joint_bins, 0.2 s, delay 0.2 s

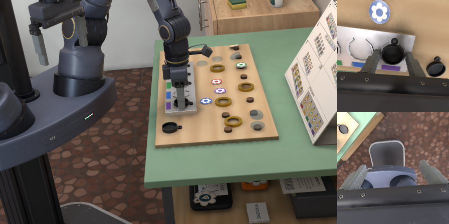R joints 79 -35 84 97 14 89 3, 336 -101 1134, 0 0 -100, 0 -100 0, 110. L joints -9 26 -19 122 -22 32 50, 370 257 843, 0 0 -100, 65 -76 0, 54. Torso joints 487. Camera 1263 -812 1583, -58 65 -49, 78 62 -9

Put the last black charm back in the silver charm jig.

128 128 128 128 128 128 128 255 115 128 130 123 131 138 142 125 128
